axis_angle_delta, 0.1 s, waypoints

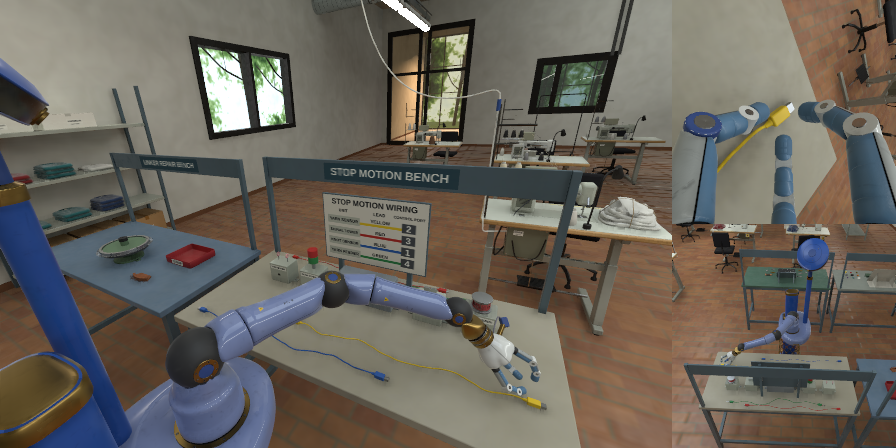R 469 -648 919, 7 -71 -70, -83 -44 36, 32, tips 0 -24 146, 21 12 146, -21 11 146. Base. Camera -237 -474 1604, 84 40 -37, 42 -91 -5

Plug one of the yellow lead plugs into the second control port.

position: -1.0 -1.4 -1.6; rotation: 0.02 0.01 -1.00 6.4; gripper: 3.2; index: 0.0 0.0 0.0; middle: 0.0 0.0 0.0
base: 0.0 0.0 0.0
